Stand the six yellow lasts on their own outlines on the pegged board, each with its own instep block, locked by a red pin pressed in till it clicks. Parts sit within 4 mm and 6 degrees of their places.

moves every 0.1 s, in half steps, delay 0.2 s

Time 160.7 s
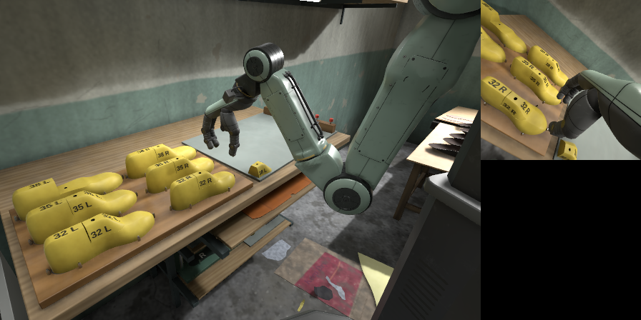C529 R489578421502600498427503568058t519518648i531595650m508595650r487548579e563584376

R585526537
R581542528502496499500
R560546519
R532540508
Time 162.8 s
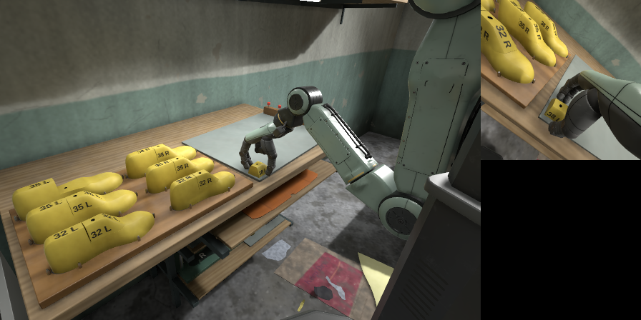C529 R513602431502600499423503564058t519518648i531595650m508595650r487548579e586584357

Rt500504500i500497500m500497500
Rt500505500i500495500m500495500
Rt500505500i500495500m500495500
Rt500504500i500495500m500495500
Rt500504500i500495500m500495500
Ri500495500m500495500
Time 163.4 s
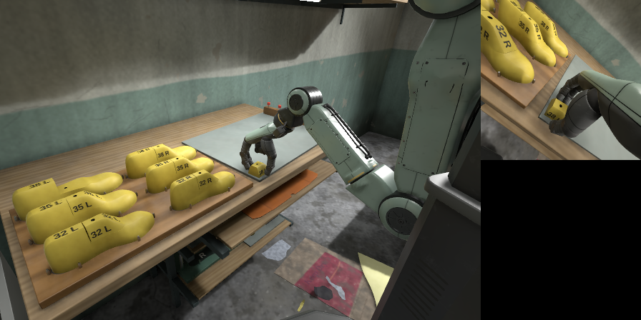C529 R512602431502600499423503564048t520522648i531590650m508590650r487548579e586584357

Rt500503500i500495500m500495500
Rt500504500i500495500m500499500
Rt500499500i500495500m500501500
Ri500495500
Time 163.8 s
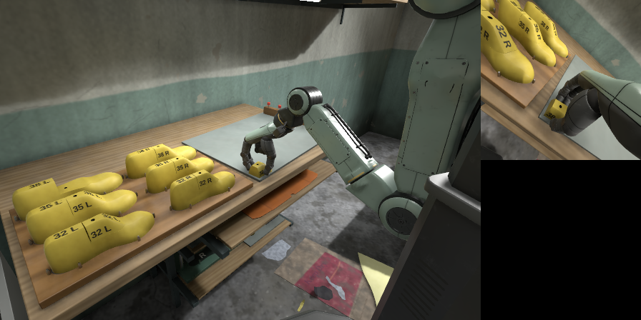C529 R512602431502600499423503564040t520525649i530583650m508585650r487548579e586584357

Rt500509499i500496499m500494499r500500499
Rt501521496i499493498m499490497r500500497
Rt502528493i499490497m499487496r500500496
hold
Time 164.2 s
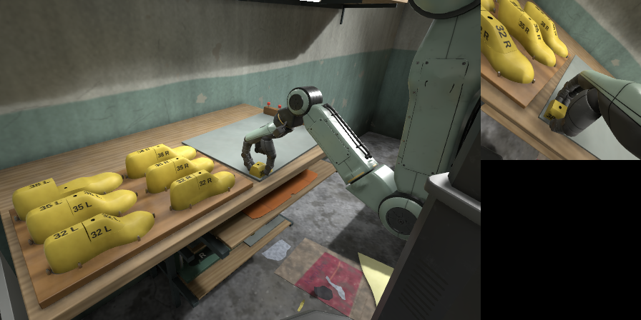C529 R512602431502600499423503564037t519526649i531580650m508584650r487548579e586584357

R500490500t503526493i498487497m500487496r500500497
R500470500r500500497
R498444501r500500497
R498420501t502526493i499487496r500501497
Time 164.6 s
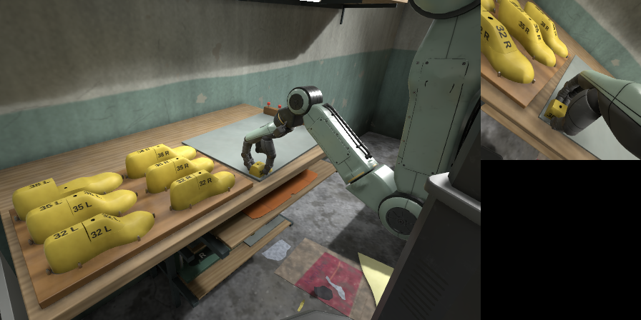C529 R513600431502600499423503564035t520528648i531580650m508584650r487548574e585584358

R481408502
R455412505497502500500r500501497
R427432507
R402462508499502498500
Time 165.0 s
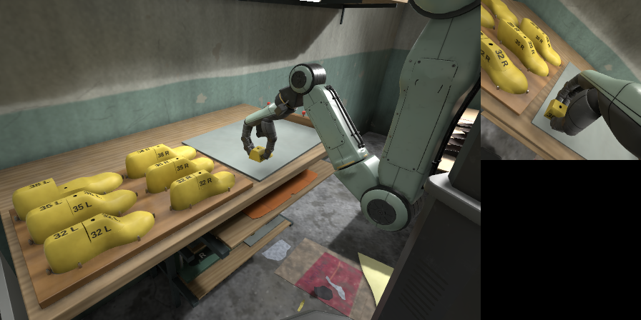C529 R510583431502600499424502565035t520528649i531580650m509583650r487549571e573585372

R388484507r500501498
R387494505500502500500
R389496501
R391498497500502503500
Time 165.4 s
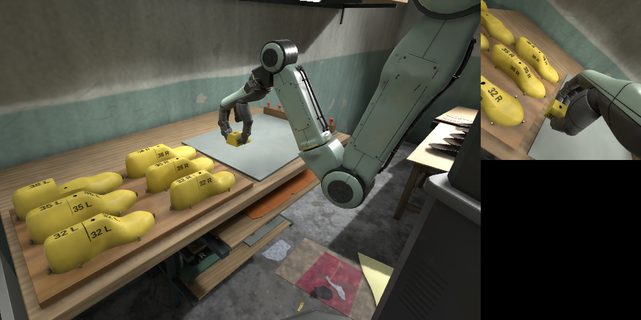C529 R488576433503600498425504566035t519528649i531580650m509583650r487550568e555581384

R391500494
R392500488501502502500
R392500483
R396500478502502503500
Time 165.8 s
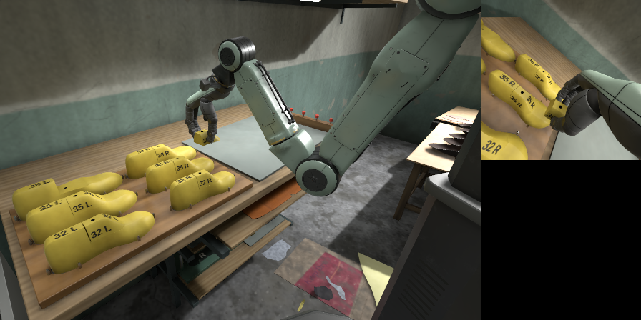C529 R464576432503600497426504567035t519528649i531580650m509583650r487551567e540576387

R399500472
R399500465500502503500
R401500458500502503500
R403500454
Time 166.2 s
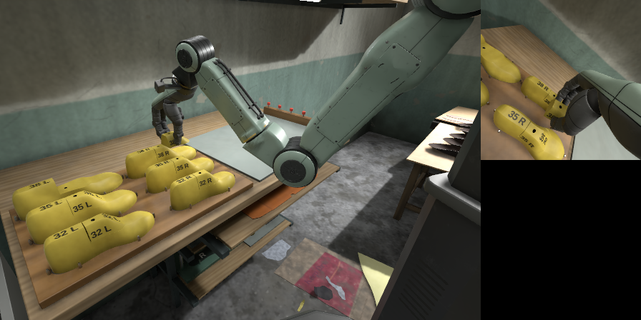C529 R441576426503600498427504568035t519528649i531580650m509583650r487551567e526570386

R405500447502502503500
R407500443t504526493r500501500
R409500439500502503500
R410500434
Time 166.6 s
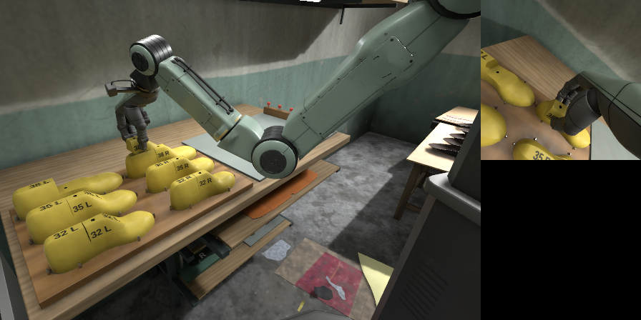C529 R420576416503600498428504569035t519528649i531580650m509583650r487551567e513561382

R410500431500502503500
R412502430
R422516437501502502500
R442536449
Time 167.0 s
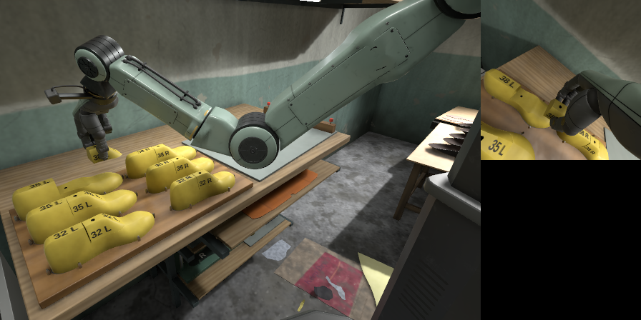C529 R400576401503600498429504570035t521527649i531580650m509583650r487552567e500550375

R465546469500502503500
R486542488
R497532500
R501520502
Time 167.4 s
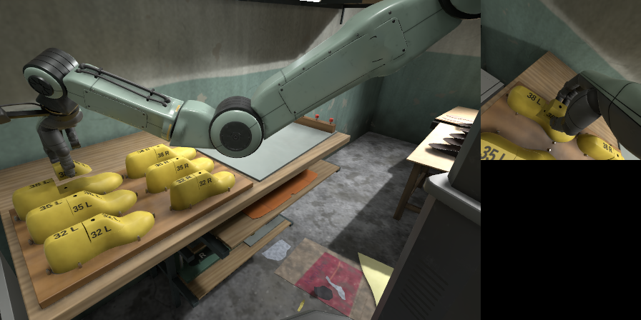C529 R389583391503600498430504571035t521527649i531580650m509583650r487552567e495545371

hold
hold
hold
hold
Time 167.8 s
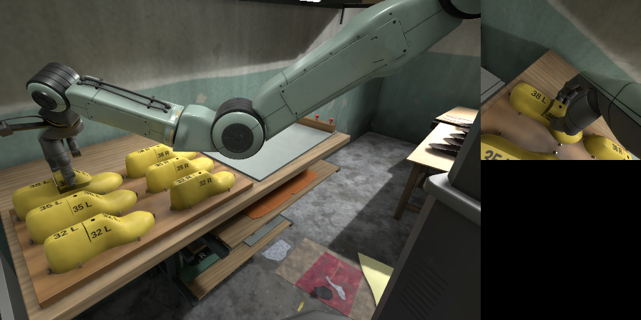C529 R389587391502600498430503571035t521527649i531580650m509583650r487552567e496546371

R501500502
hold
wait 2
R497506500500496500500
R494512499500494500500t501526493
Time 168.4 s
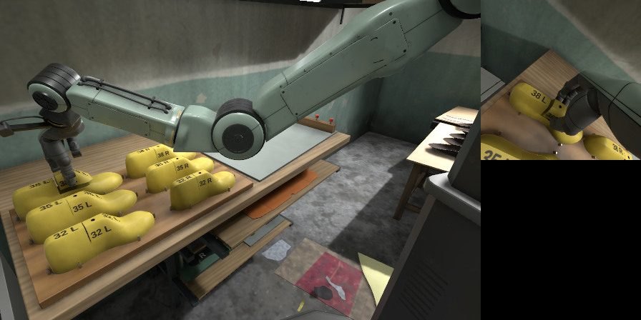C529 R389587392502600498430503571035t521527649i531580650m509583650r487552567e496546371

R494516499
R497516500501498502500
hold
hold
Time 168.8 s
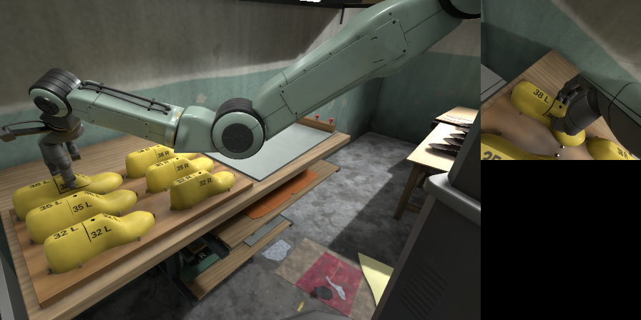C529 R387590392502600498428503569035t520527649i531580650m509583650r487552567e496546371

hold
Rt502520496i498491498m499490497
Rt501507499i499497499m500497499
R500500500t500499500i500501500m500501500
hold
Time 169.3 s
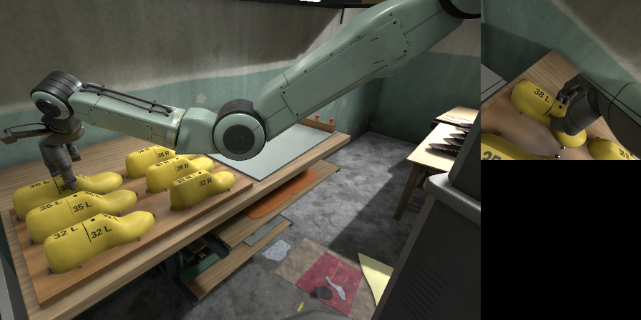C529 R388590391502600499428502569035t520527649i531580650m508583650r487552567e496546371

Ri500501500m500501500
R500498500t500499500i500501500m500501500
R500482500t500498500i500503500m500503500
R500464500t500494500i500508500m500507500r500499503
R500460500i500509500r500499506
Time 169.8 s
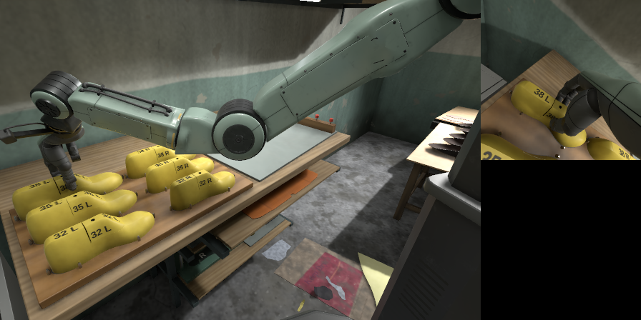C529 R388589391502600499428502569040t520525649i531582650m509585650r487552567e496546371

R502470499t500497500i500506500r500499506
R500484500r500499507
R500494500t500501500r500499506
Rr500498505
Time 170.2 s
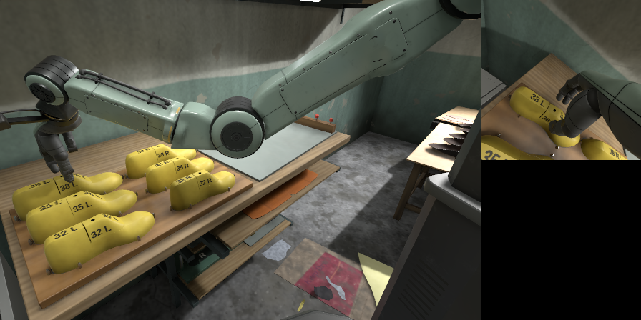C529 R388582391502600499428502569053t520520649i531591650m509592650r487550573e495544371

hold
R501496502t500502500i500498500m499498500
R507482505t500506500i500494500m499494500
R516466510500502500500t500509500i500491500m500491500
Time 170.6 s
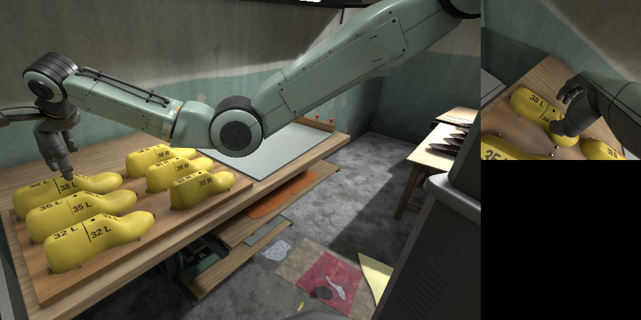C529 R388582391502600499428502569052t520521649i531591650m509592650r487548579e495544371

R544464527500506500500t500510500i500494500m500495500
R573470544502510499500t500504500i500494500m500495500
R596484557502512499500t500504500m500495500
R605496562502514499500t500504499i500496499m500496499
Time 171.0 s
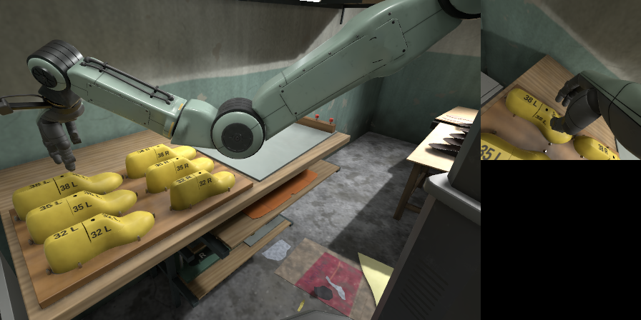C529 R394575396501600499430502571034t520530649i531583650m508584650r487548579e500550373

R610502566502514499500t500501500i500499500m500499500
R609502567503514498500t499500500m500499500
R609502567503514498500
R610502566503514498500
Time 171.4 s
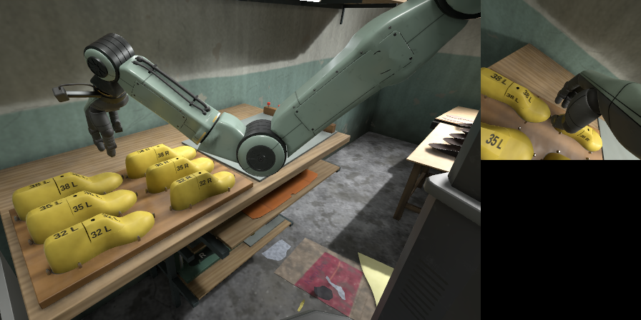C529 R417574409500600500437500578028t520533649i531579650m508580650r487548579e514563378

R610502566502514499500
R610502566502516499500
R609502567503516498500
R610502566503514498500
